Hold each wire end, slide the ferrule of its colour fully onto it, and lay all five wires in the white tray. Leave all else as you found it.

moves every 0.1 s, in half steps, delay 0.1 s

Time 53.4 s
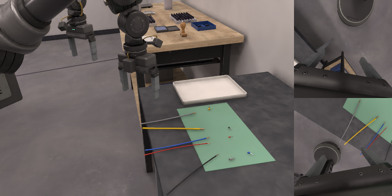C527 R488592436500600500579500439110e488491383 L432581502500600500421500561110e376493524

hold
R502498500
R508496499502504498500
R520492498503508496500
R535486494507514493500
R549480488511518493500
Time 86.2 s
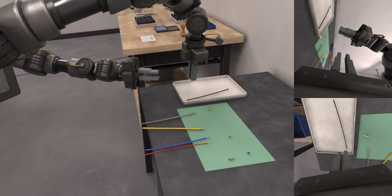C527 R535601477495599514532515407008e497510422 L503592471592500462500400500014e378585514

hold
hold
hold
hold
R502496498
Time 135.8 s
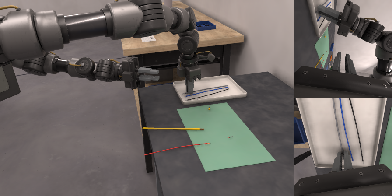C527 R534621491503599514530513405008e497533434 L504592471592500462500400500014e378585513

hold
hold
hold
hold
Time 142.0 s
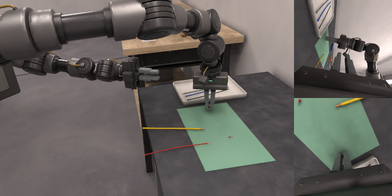C527 R546619454499600500404499527006e502530416 L504592471592500462500400500014e378584513

R475460525497586508500e498482514
R471468530497598508500e494478519
R468472532495606509500e494478519
R468474532493608509500e494480519
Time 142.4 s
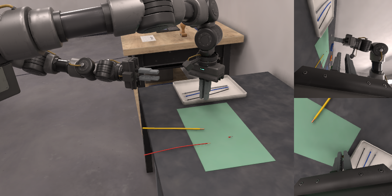C527 R542611459495600501434496575006e501526419 L504592471592500462500400500014e378585513

R468476532491608511500e493476521
R468476532491610511500e493478521
R466476534489610511500e492478519
R466474533487610512500e493484521
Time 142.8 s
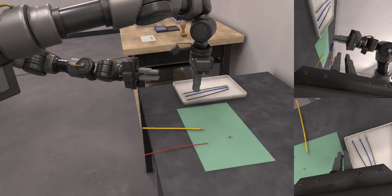C527 R536607464489599502495498600006e500521423 L504592471592500462500400500014e378585513

R468474532485608512500e491484525
R468474534483608512500e489482528
R466476533481608512500e489480526
R456476534479608513500e492480513
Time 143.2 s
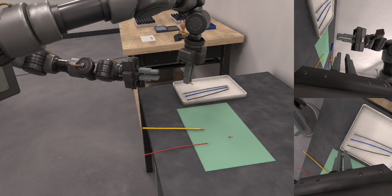C527 R529601471483599503566509574006e498518427 L504592471592500462500400500014e378585513

R446474533479606513500e495478505
R434476533479598513500e497478494
R429476529481586510500e500482486
R432482521485566508500e502484482
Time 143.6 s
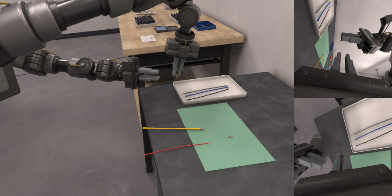C527 R518596479477597504597523499006e497513428 L504592471592500462500400500014e378585513

R445488511489544505500
R464494502495524505500
R480498499
R492500497
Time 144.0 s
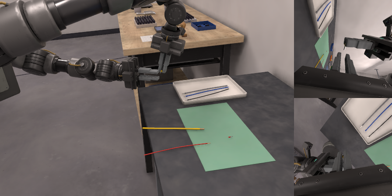C527 R507593482474597504590525463006e497511425 L503592471592500462500400500014e378585513

hold
hold
hold
R497500492
R494500485
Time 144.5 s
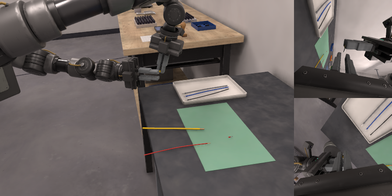C527 R506593482474596505589526463006e498512424 L503592471592500462500400500014e378585513

R492498483
R492498483
R495498489
R495500493
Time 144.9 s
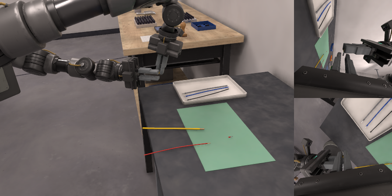C527 R504593479474596505589526463006e499512420 L504592471592500462500400500014e378585513

hold
hold
hold
L500500500500500500486
hold
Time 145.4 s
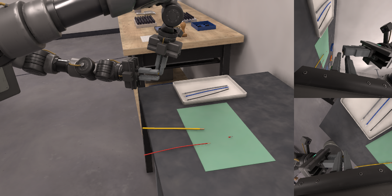C527 R504593478474596504589526463006e499512419 L504592471592500462500400500014e378585513

hold
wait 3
R500498500500500500510
R500498500500500500508
hold
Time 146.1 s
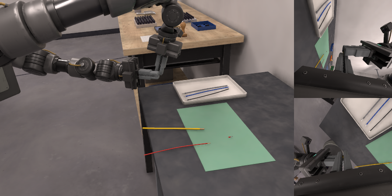C527 R504593478474596504589526463006e499512419 L504592471592500461500400500003e378585513

hold
R502500502
R505498507
R519498510502492498500
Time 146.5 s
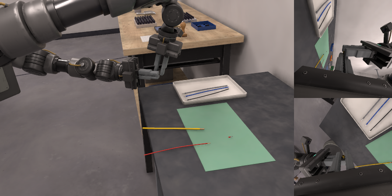C527 R504593478474596504589526463014e499512419 L504592471592500462500400500003e378585513

R541498507505480495500
R562504492509460493500
R575510470513440488500
R572520445514424484500e501488480
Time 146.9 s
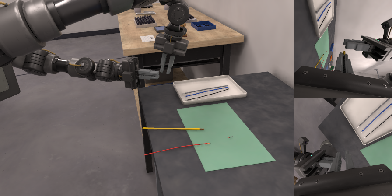C527 R512593478476597504594525477014e498511423 L504592472592500462500400500003e378585513

R559532420516410482500e509490446
R538542403514398482500e518510415
R523546394514392480500e521528393
R515550391510392481500e516536385
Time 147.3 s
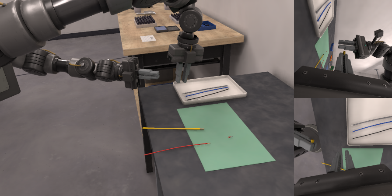C527 R524599464485599502591513538014e499510414 L504592472592500461500400500003e378585513

R511550392506394483500e507532392
R509550398502406486500e502536401
R509548408500424488500e499544411
R506544423499450492500e495538428
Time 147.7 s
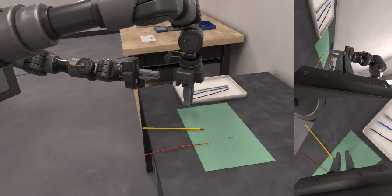C527 R527610442496600501542501591014e501518392 L504592471592500462500400500003e378585513

R504538439500472496500e493526446
R503528459500488498500e496518466
R503518473
R500512486
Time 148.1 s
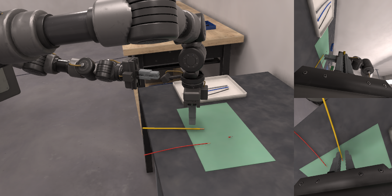C527 R528618429500600500518500598014e500524380 L504592471592500462500400500003e378585513

hold
R500500500
hold
hold
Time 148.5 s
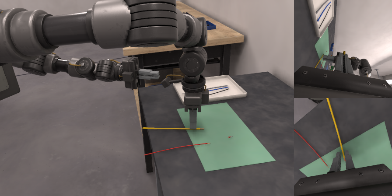C527 R528619427500600500518500598014e500525379 L504592471592500462500400500003e378584513

R496506500
R496512500
R496516500e500514500
R498514500e500516500
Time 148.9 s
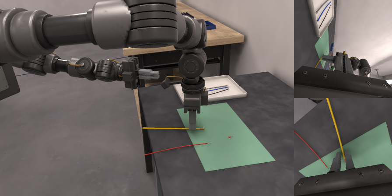C527 R528621427500600500519500598014e500525379 L504592471592500462500400500003e378584513

R500508500e500512500
R500504502e500506500 Le500490500
hold
hold
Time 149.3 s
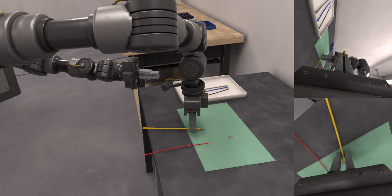C527 R528623427500600500519500598014e500528379 L504592472592500462500400500003e378585514

hold
R500500498500500500486
hold
hold
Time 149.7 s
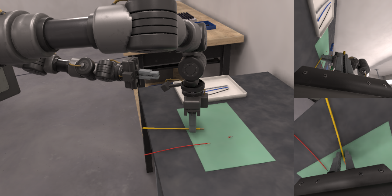C527 R528623427500600500519500598014e500528379 L504592471592500462500400500003e378584514

hold
hold
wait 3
R498492500
R498480502500502500500
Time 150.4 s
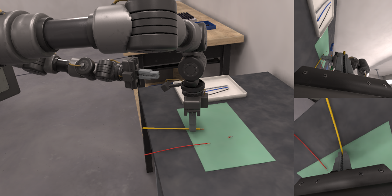C527 R528623427500600500519500598004e500528379 L504592471592500462500400500003e378584514

R500460504500506502500
R501444508500510502500 L498498500
R505436524500522504500
R508438547501536506500
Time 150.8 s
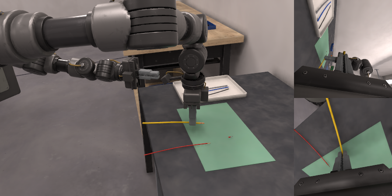C527 R528616427499600500522500597004e500526378 L504592471592500462500400500003e378584514

R514448577501554508500
R519462600499568510500e511470603
R522470614498578512500e506470628
R523472620498582512500e498476641
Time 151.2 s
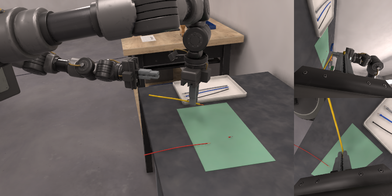C527 R530605441494600502555501583004e502520391 L504592471592500462500400500003e378584514

R521472622498582512500e487486651
R519474621496582515500e473496659
R500474609494580515500e467504639
R476476598494576513500e468498601
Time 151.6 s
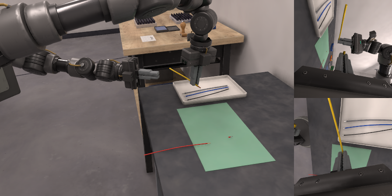C527 R535599466486599505591511539004e499517422 L504592471592500462500400500003e378584514

R443478578492572513500e483490542
R417478561492568513500e499478492
R406482542492558513500e509476459
R410486525493546511500e511480456
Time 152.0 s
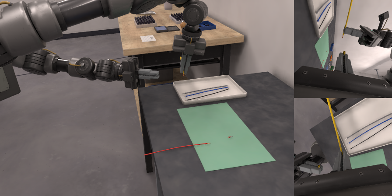C527 R525595483480598508597521487004e495515434 L504592472592500462500400500003e378584514

R429492511497530508500e511490460
R448494502499518506500
R469496496
R485498494
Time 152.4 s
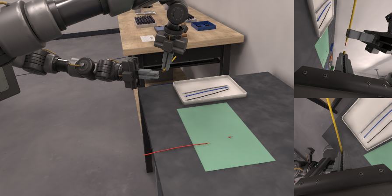C527 R510593487477597510590525464004e497513426 L503592472592500462500400500003e378584514

R493500495500500500500
hold
hold
hold
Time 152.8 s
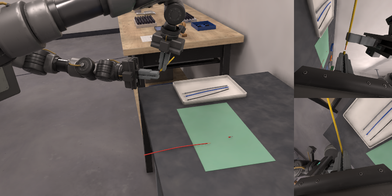C527 R508593486476597510589526463004e498513424 L504592471592500462500400500003e378584514

L502498502500500500508
L502498504
L503498506
L503500508
L503500510
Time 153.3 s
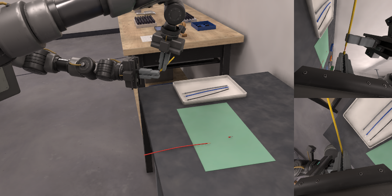C527 R508593486476597510589526463004e498513424 L504592472592500461500400500004e379584514

L503500510
L503500508
L503500506
hold
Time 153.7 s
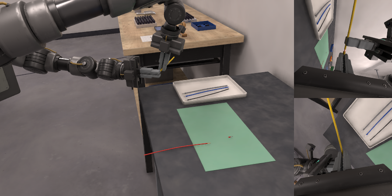C527 R508593486476597510589526463004e498513424 L505592474592500462500400500004e379583514

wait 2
L500500504
L503500510
L506500517
L509500523
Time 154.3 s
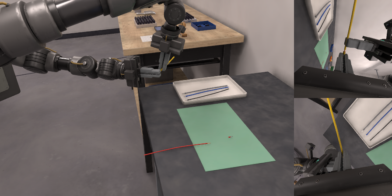C527 R508593486477597510589526463004e498513424 L505592475592500461499400500004e379583514

L508498519
L506498515
L503498510
hold
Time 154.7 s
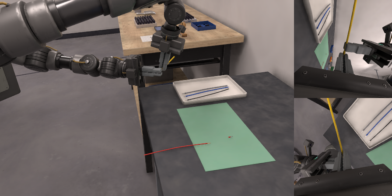C527 R508593487477597511589526463004e498513424 L507592478592500461500400500004e380581514

hold
L502500504500498500490
L500500502500498500510
hold
hold
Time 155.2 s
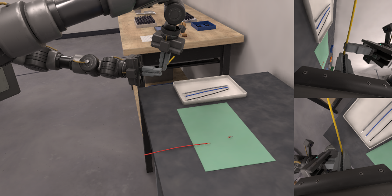C527 R508593486477597511589526463004e498513424 L506592478592500461500400500003e380581514

hold
R500500500 L500498498
R508500499500502500500 L497498492
R516500500500504500500 L492500485
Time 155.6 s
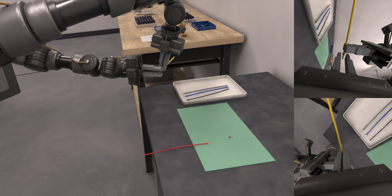C527 R508593486476597510589526463004e498513424 L507592478592500461500400500014e380581514

R531506502498516498500 L489500477
R541512505493530495500 L486500471
R550524512491552489500e498512514 L487500475
R553532520492570487500e500522516 L490502481
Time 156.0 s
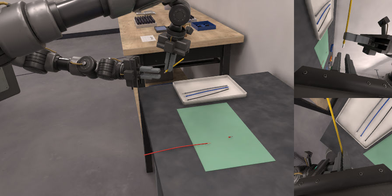C527 R513594486479597511585524452004e497514426 L505592474592500462500400500014e379583514

R553540524494582485500e502532514
R552544526496588484500e502538514
R550548528500578486500e499540522
R546554527503564490500
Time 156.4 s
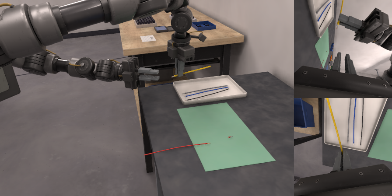C527 R525603492496599513542513410004e497520430 L504592472592500462500400500014e378585514

R539554523503540492500
R533550520501522496500
R522536515
R513524508
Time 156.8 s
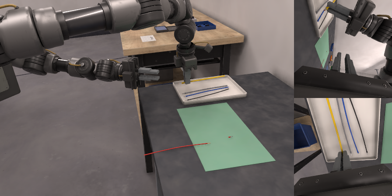C527 R533614496504599514518513403004e496528437 L504592472592500461500400500014e378584514

R506510503
hold
hold
hold
R498510500
